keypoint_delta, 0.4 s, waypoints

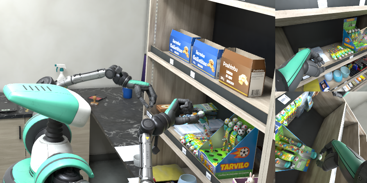R 250 527 1453, 99 -12 1, -3 -20 98, 9, tips 14 30 124, 15 64 126, 7 43 67, -10 42 60, -21 40 54. L 85 621 1790, 37 81 -46, -93 30 -22, 5, tips 15 -37 125, 21 -57 125, 4 -57 125, -13 -57 122, -28 -60 109. Base. Camera 745, 2 30 95, 100 -5 0

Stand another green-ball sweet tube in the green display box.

R518501506501498508501501491t500504499i500495498m500500500r500500500l500500500 L500500500496501499504499501t500500500i500500500m500500500r500500500l500500500 B500500500
